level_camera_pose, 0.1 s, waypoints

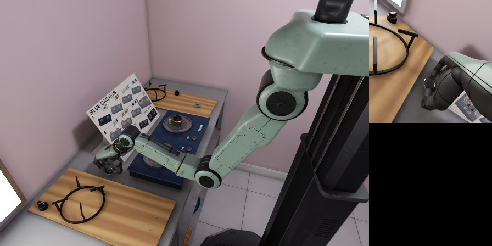R -333 844 741, -1 100 0, -95 -1 32, 23, tips 23 27 129, 22 84 131, 8 54 76, -13 51 67. Base. Camera 865, 1 61 80, 100 -1 0
R417711435499600500405499532023t500500500i500500500m500500500r500500500 B500500500

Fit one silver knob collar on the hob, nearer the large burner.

R417710435499600500405499531008t500507498i501492497m499499501
